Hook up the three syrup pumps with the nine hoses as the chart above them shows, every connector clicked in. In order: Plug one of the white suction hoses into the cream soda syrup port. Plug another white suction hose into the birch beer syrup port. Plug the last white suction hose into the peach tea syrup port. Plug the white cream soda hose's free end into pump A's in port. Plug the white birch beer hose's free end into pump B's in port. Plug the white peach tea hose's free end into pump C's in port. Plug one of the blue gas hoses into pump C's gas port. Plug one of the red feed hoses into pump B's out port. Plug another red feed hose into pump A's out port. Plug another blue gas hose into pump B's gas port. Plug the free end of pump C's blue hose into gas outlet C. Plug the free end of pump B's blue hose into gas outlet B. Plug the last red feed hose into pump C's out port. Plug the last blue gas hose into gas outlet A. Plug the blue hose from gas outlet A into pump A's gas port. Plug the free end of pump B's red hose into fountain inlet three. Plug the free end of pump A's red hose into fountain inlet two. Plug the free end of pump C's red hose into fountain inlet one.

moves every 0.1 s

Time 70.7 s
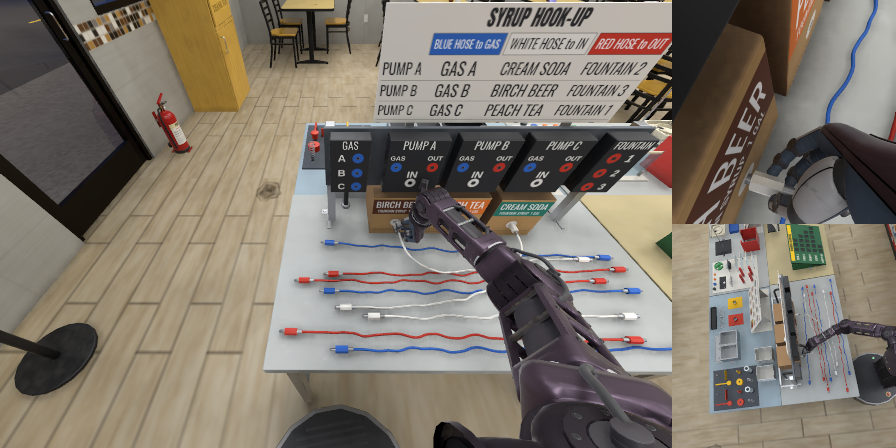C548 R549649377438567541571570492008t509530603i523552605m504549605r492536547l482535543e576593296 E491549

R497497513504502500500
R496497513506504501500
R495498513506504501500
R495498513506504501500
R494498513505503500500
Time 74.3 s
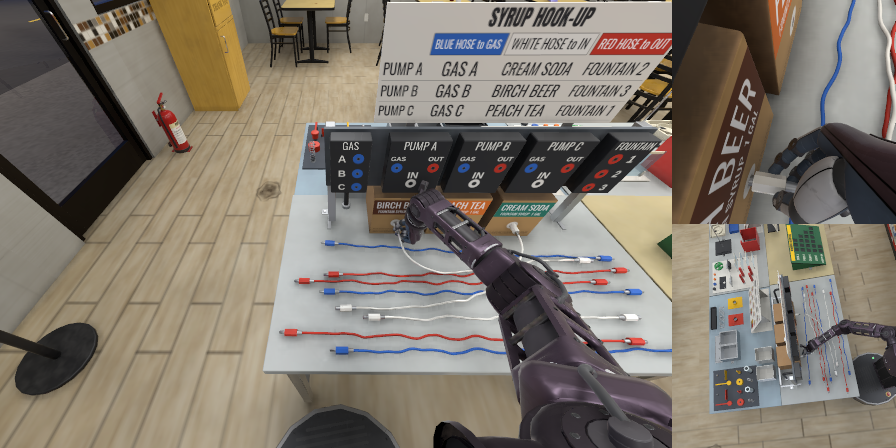C549 R548649377445567550570570483006t507534602i522554605m502552606r492536547l482535543e576594295 E491549

Rt499500500i500499500m500499500
Rt500498500i500502500m499502500
Rt500496500i500504500m499504500
Rt502489500i500507499m500508499r500500501l500500501
Rt504488501i499507499m502508499r500497503l500499503
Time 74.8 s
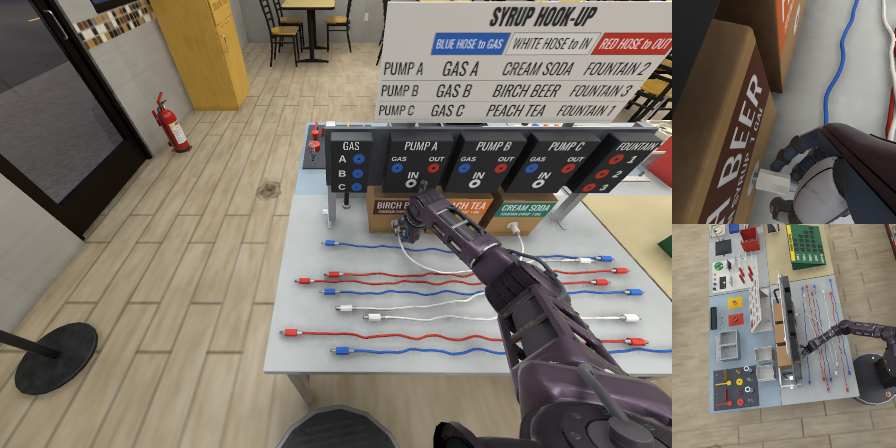C549 R548649377445566550569570484017t507529602i523560605m501558606r492536547l482535543e575594295 E491549

Rt504491502i498503500m504506499r500498505
Rt503496501i498498500m504500499r500499503l501499504
Rt502498501m502497500r500500502l500500503
Ri499497500r500500502
R500500498501497500500
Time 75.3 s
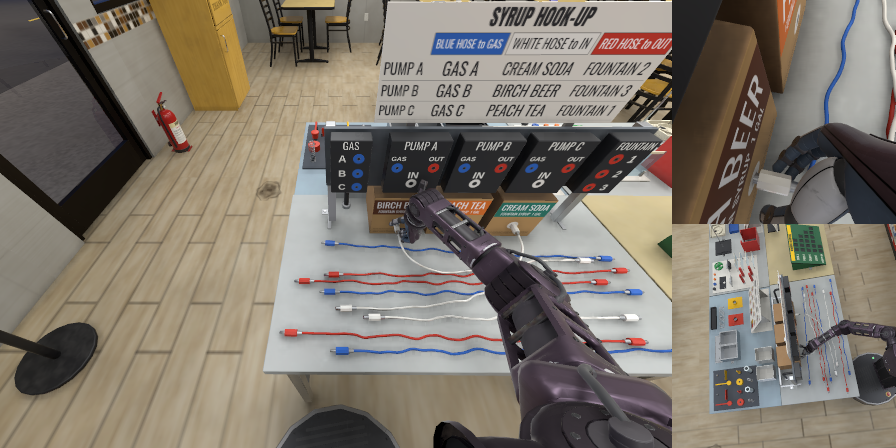C549 R548649377444566550569570484029t512519604i520560605m505560605r492533553l482534548e575594295 E491549

R501500496503494500500t501500500r500500502l500500501
R502501494505491500500r500500502
R502501493505490500500r500500502l501499501
R502500494504492500500l501499501
hold
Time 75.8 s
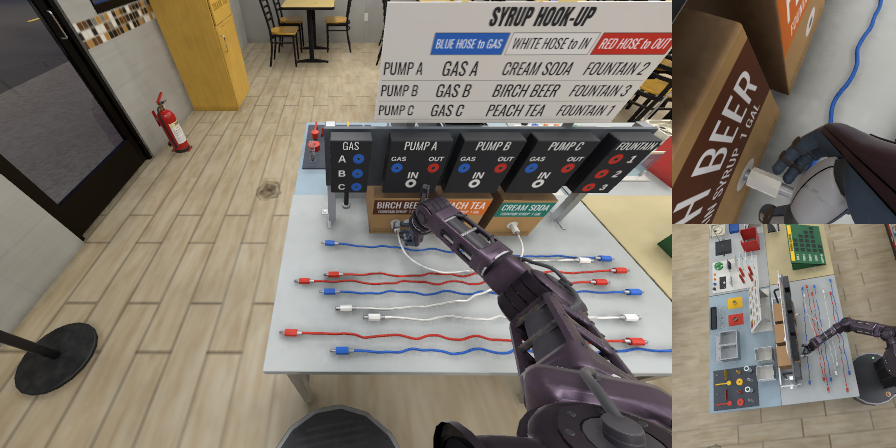C549 R549649375438563546571571499028t513519604i520560605m505560605r492533555l482533550e580594291 E491549

hold
hold
R499500500t500504500i500495500m500495500
hold
Rt500504500i500495500m500495500
Rt500504500i500495500m500495500
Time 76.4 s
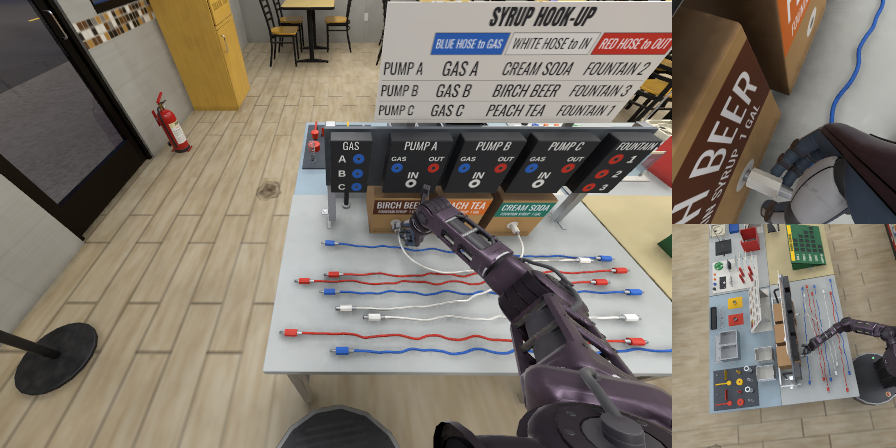C549 R549649375437563546571571499019t513523604i520555605m505554605r492533555l482533550e580594291 E491549

Ri500499500m500495500
Rt500503500i500501500m500495500
Rt500504500m500495500
Rt500504500
Rt500501500i500498500m500498499
Rt501506498i499495499m500496498r500501499l500500499
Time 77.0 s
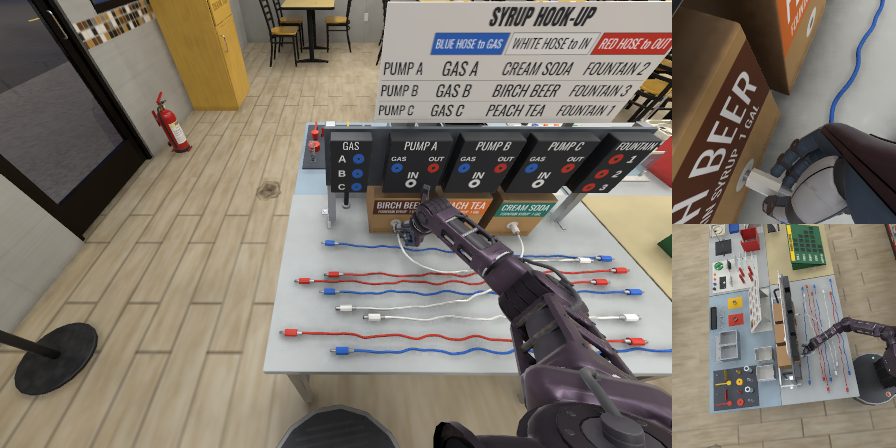C549 R549649375438563546571571499013t513527605i520555606m505550606r492533555l482533550e580594291 E491549

Rt501511496i499493498m500494496r500500497l500500498
R499499500t502518493i499491497m500491495
R499497502498500500500t503524490i498488496m500488494l501500498
R499496504496500500500t503524489r500500498l501500498
R499495506497499500500t503527487i498486495m499486493r500500498
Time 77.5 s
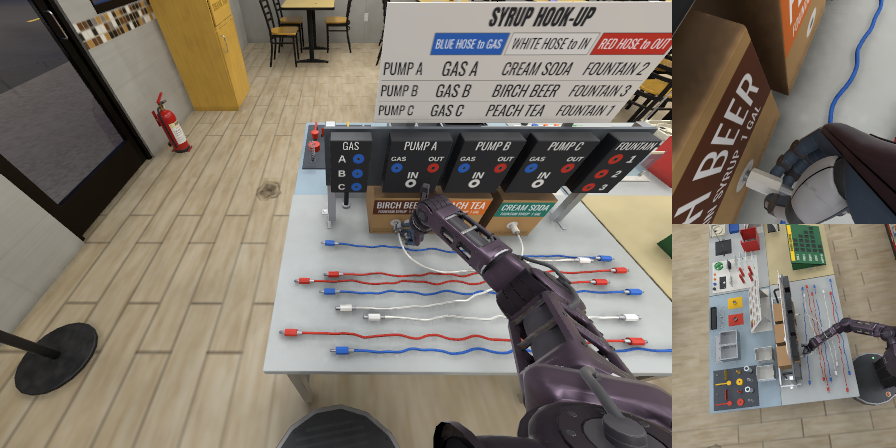C549 R549649375438564544571571497009t513529604i520553605m506548605r492533552l483533547e579594292 E491549

R499495509498499500500t504529485i498484494m498485492r500500498l500500498
R499495511499498500500t504532482i497482492m497484491r500500498l500500498
R499495513499499500500r500500498
R499496513r500501498l500501498
R499496514502501500500
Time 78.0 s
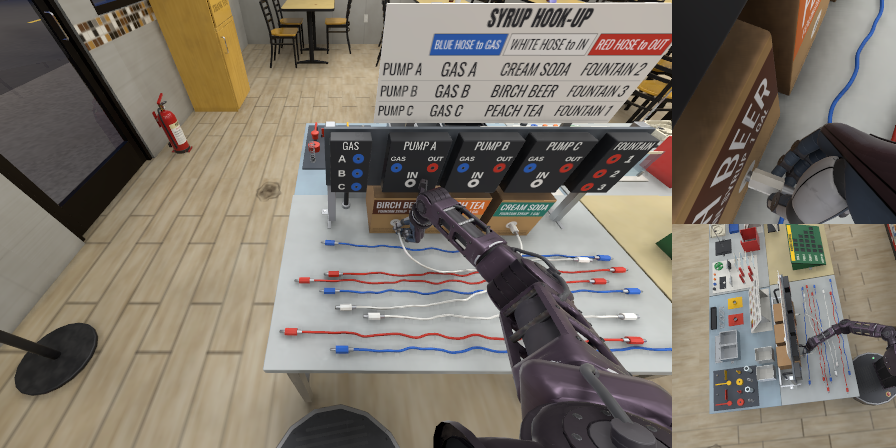C548 R549649377437567539571570494008t511530603i519554605m505548604r492533549l482533544e576593297 E491549

R498497513505503501500
R497497513507504501500
R496498514507505501500r499501499l500501499
R496498514506504500500
hold
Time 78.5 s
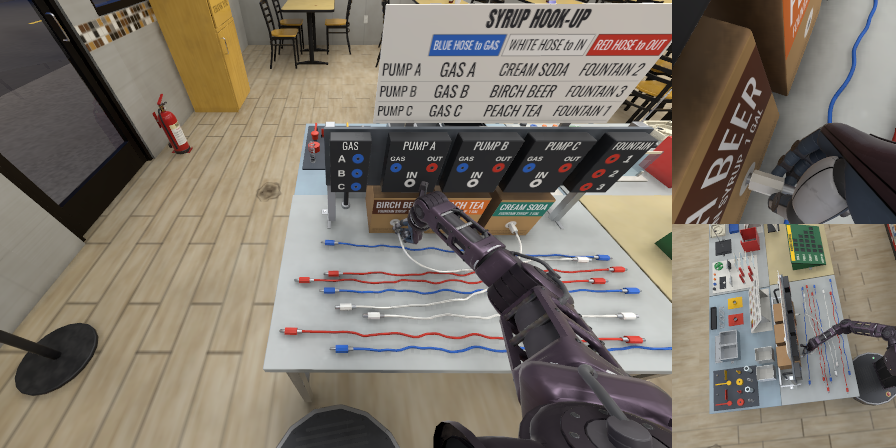C548 R549649378440565547571571494008t510531603i519554605m504548604r491535548l482535543e576594296 E491549

R498497511502500500500
R500497504500498501500r500501499
R500498501500497501500
R500499499501497500500
R500499499
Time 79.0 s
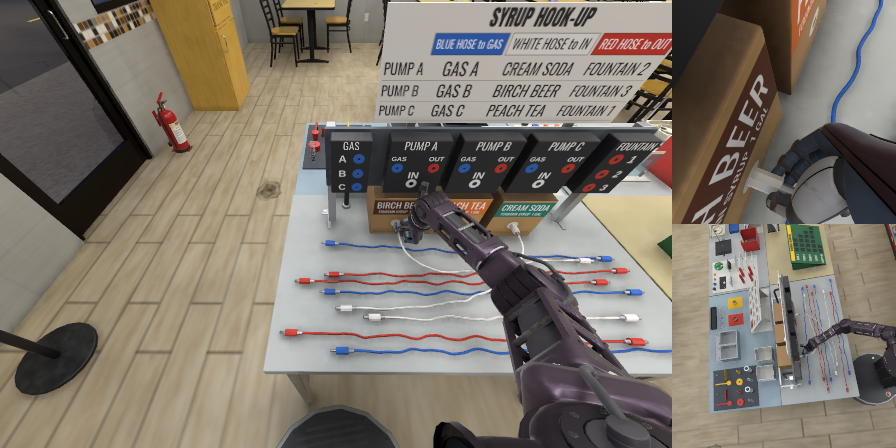C549 R549649376438565545571571495008t512530603i519554605m505548605r491536547l482535543e578594293 E491549

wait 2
Rt502517493i499490497m499491496
Rt499500500i500499500m500499500
Rt500498500i500502500m500502500
Rt500496500i500504500m501504500
Rt500489500i500511500m500513499r500500501l500500501
